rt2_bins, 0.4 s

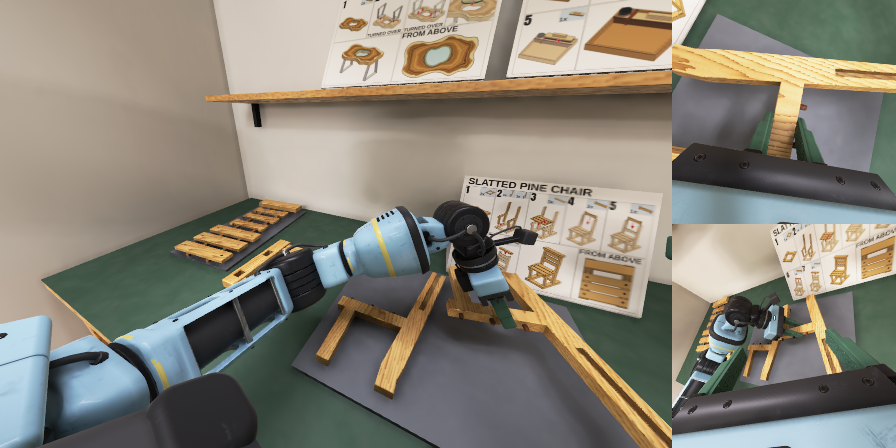R 543 -89 319, 54 63 -56, 55 -77 -33, 110. L 648 39 92, 20 -52 -83, -91 -42 4, 30. Base. Head 43 26. Camera 202 63 435, 66 61 -44, 68 -73 0

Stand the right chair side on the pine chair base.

0 128 128 128 128 128 128 0 116 160 147 106 138 179 255 128 128 128 128 128
